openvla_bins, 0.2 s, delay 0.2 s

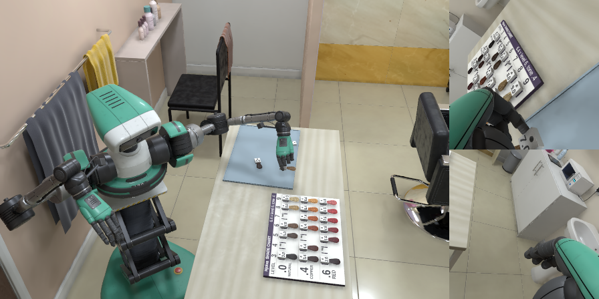R -361 245 1368, 3 80 60, 78 36 -51, 96, tips 15 -12 123, 21 106 124, 4 106 125, -13 107 122, -28 104 102. L 262 73 1996, 19 79 58, 15 -61 78, 11, tips 16 -29 124, 15 -65 125, 7 -44 66, -10 -40 59, -21 -40 54. Base. Camera 2191, -2 -79 -61

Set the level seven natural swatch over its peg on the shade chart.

128 128 128 128 128 128 255 128 128 128 128 128 128 128 128 128 128 128 128 128 128 128 125 150 99 128 130 128 0 128 128 128 128 128 128 128 128 127 128 128 128 128 127 127 128 128 128
